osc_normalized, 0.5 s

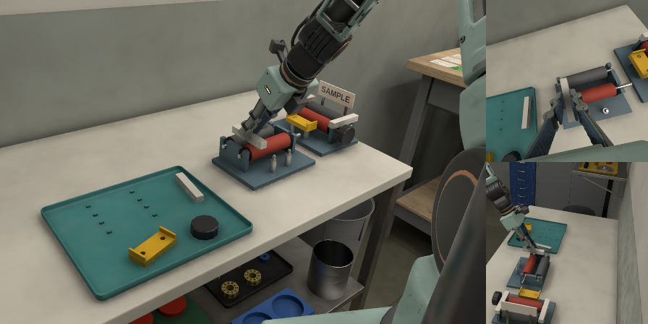R 662 46 110, 49 27 -83, 48 -88 0, 16. Camera -166 258 517, 84 -20 -50, -19 -98 7

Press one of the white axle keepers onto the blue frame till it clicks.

[0.450, -0.524, -0.003, 0.006, -0.001, 0.026, 0.90]
